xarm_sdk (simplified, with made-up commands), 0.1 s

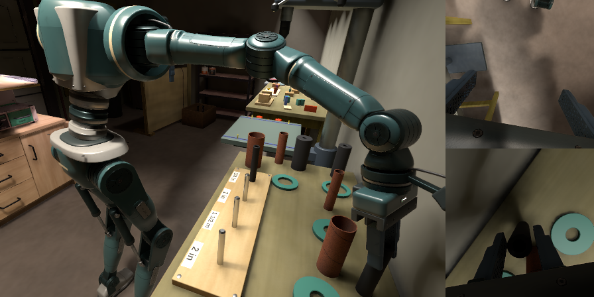R 24 -847 98, -11 -26 -96, -93 37 1, 36. L 334 54 241, 0 0 -100, 0 100 0, 110. Base. Camera -367 -781 408, 74 52 -43, 59 -80 6
right.set_servo_cartesian([23.9, -847.3, 98.0, 179.5, -16.1, -111.4])
right.set_gripper_position(281)
left.set_servo_cartesian([334.3, 54.3, 241.4, -180.0, 0.0, -179.9])
left.set_gripper_position(850)
base.move(0.0, 0.0, 0.0)

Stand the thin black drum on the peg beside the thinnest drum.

right.set_servo_cartesian([23.9, -847.2, 98.2, 179.9, -15.8, -111.5])
right.set_gripper_position(260)
left.set_servo_cartesian([334.2, 54.3, 241.4, -180.0, 0.0, -179.9])
base.move(0.0, -0.1, 0.0)
